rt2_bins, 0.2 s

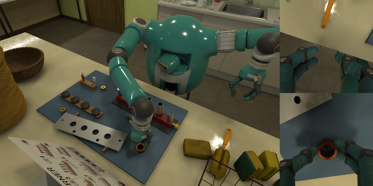R 600 -37 31, 1 -1 -100, -92 40 -1, 29, tips 0 -23 145, 12 23 146, -12 24 146. L 319 314 190, 0 0 -100, 3 -100 0, 32, tips 0 25 145, 12 -24 147, -12 -24 147. Base. Camera 970 66 683, -71 -21 -67, -31 95 2

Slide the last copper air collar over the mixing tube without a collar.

0 128 128 134 128 128 128 228 128 130 127 128 127 128 128 127 128 128 128 128 128 128 128 190 128 128 128 128 128 128 128 128 128 128 128 128
